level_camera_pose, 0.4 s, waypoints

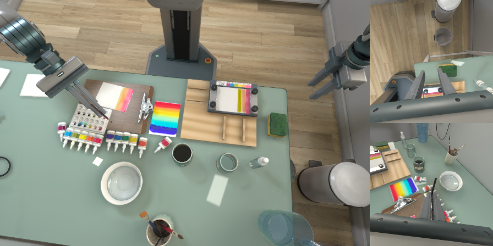R -278 569 229, 47 76 -46, -70 -1 -72, 5. L 439 593 317, 0 100 0, -8 0 -100, 40. Base. Camera 770, -1 95 32, 100 1 0
R430642307547576454430499428005 L610648329500600500492500400040 B500500500

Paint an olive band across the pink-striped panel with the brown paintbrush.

R401649321542574448422500437000
